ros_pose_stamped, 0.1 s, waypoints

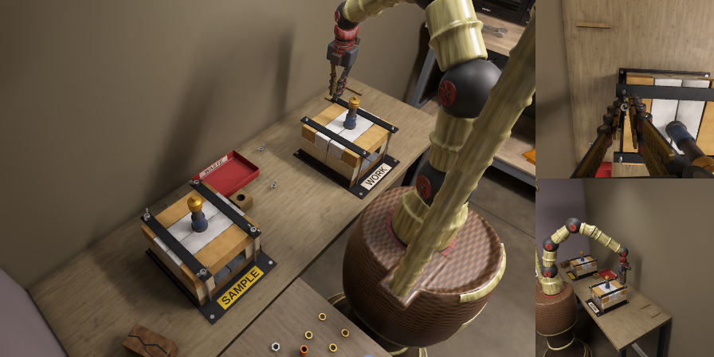R 566 -255 203, 0 1 -100, -99 -16 0, 14. Base. Camera -110 685 981, 50 -45 -74, -67 -74 0
pose: {position: {x: 0.5662, y: -0.2553, z: 0.2028}, orientation: {x: -0.762, y: 0.647, z: 0.002, w: 0.003}}
gripper: {position: 0.0137}
base: {forward: 0.0000, left: 0.0000, turn_left: 0.000}

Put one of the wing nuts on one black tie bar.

pose: {position: {x: 0.5694, y: -0.2673, z: 0.1983}, orientation: {x: -0.761, y: 0.649, z: -0.001, w: 0.005}}
gripper: {position: 0.0066}
base: {forward: 0.0000, left: 0.0000, turn_left: 0.001}
